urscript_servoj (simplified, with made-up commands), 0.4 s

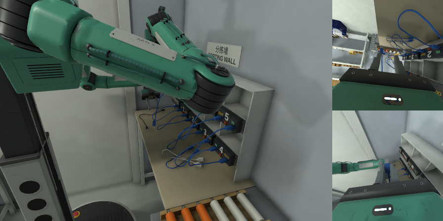R joints 67 25 -66 125 56 -51 23, 469 122 532, 26 87 -42, 96 -28 1, 15. L joints 5 35 -18 102 88 -78 103, 460 183 185, -5 -82 -57, 100 -6 0, 38. Torso joints 862. Base. Camera 190 -742 605, 32 85 -42, 94 -35 1
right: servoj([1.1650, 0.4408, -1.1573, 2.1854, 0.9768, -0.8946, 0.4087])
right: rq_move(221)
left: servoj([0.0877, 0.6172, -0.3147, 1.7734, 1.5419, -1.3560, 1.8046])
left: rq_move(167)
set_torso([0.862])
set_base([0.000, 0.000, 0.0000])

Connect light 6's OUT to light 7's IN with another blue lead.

right: servoj([1.1945, 0.4374, -1.1540, 2.1851, 0.9938, -0.9003, 0.4250])
right: rq_move(255)
left: servoj([0.1063, 0.5674, -0.3696, 1.7932, 1.4806, -1.3289, 1.8586])
set_torso([0.861])
set_base([0.000, 0.000, 0.0003])
